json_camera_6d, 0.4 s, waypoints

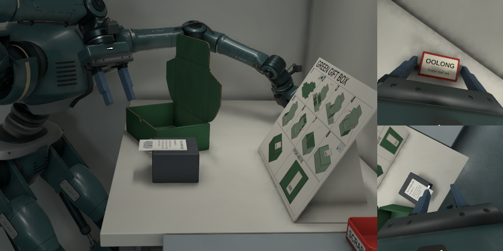R -153 -63 1101, 33 94 -7, -70 20 -68, 50. L 377 -39 1690, 50 71 50, 44 28 -85, 107. Base. Camera 487, 2 -95 -30
{"right": {"position": [-0.153, -0.063, 1.101], "rotation": [0.629, -0.279, -0.726, -0.703, 0.196, -0.684], "gripper": 0.050}, "left": {"position": [0.377, -0.039, 1.690], "rotation": [0.746, -0.643, 0.172, 0.441, 0.284, -0.851], "gripper": 0.107}, "base": [0.000, 0.000, 0.000]}

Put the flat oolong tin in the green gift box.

{"right": {"position": [-0.153, -0.063, 1.101], "rotation": [0.629, -0.279, -0.726, -0.703, 0.196, -0.684], "gripper": 0.050}, "left": {"position": [0.376, -0.039, 1.690], "rotation": [0.746, -0.643, 0.172, 0.441, 0.283, -0.852], "gripper": 0.099}, "base": [0.000, 0.000, 0.000]}
